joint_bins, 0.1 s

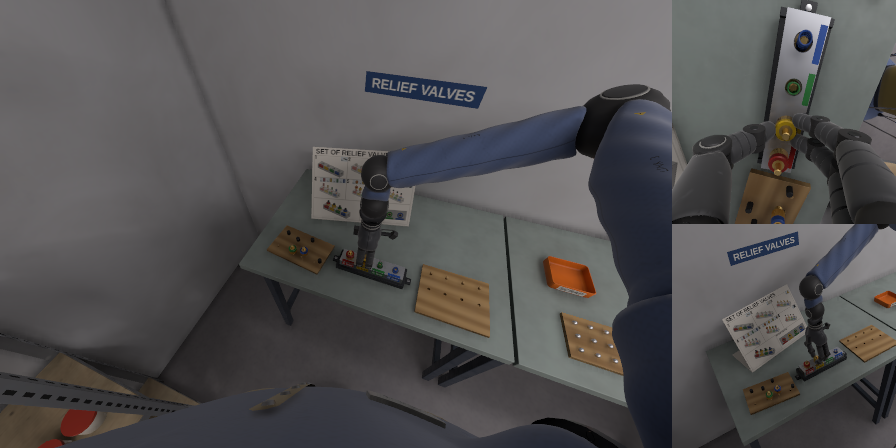R joints 90 24 -115 113 -67 -10 4, 616 -40 76, 1 0 -100, -99 11 -1, 19, tips 0 -22 176, 15 20 178, -15 20 178. Torso joints 863. Base. Camera 134 5 824, 63 8 -77, 12 -99 0

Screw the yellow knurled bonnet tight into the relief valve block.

125 129 131 127 126 127 164 8 128 128 128 128 128 128 128 128 128 129 128 128 128
